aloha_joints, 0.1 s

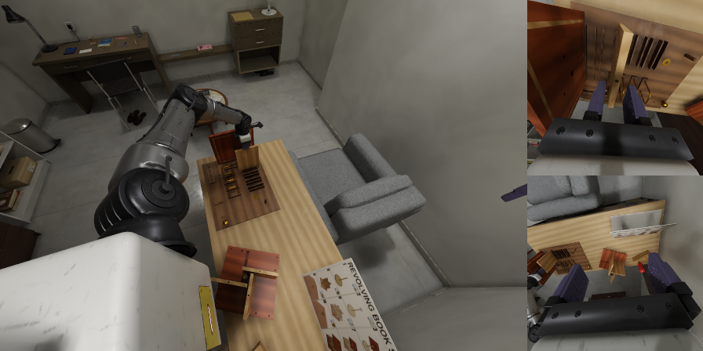R joints 109 2 -96 52 -72 98 -131, 627 5 741, 0 0 -100, 0 -100 0, 94. L joints 38 77 -87 56 111 -45 -29, 305 739 256, 0 0 -100, 2 -100 0, 30. Torso joints 679. Base. Head 71 58. Camera 182 65 1014, 17 50 -85, 95 -33 0
[0.669, 1.347, -1.515, 0.982, 1.940, -0.787, -0.508, 0.32, 1.908, 0.044, -1.676, 0.900, -1.251, 1.711, -2.280, 1.00, 0.679, 0.000, 0.000, 0.000, 1.239, 1.009]

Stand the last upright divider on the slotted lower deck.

[0.663, 1.334, -1.513, 0.966, 1.945, -0.785, -0.514, 0.32, 1.909, 0.044, -1.676, 0.900, -1.251, 1.711, -2.280, 1.00, 0.679, 0.000, 0.000, 0.000, 1.239, 1.009]
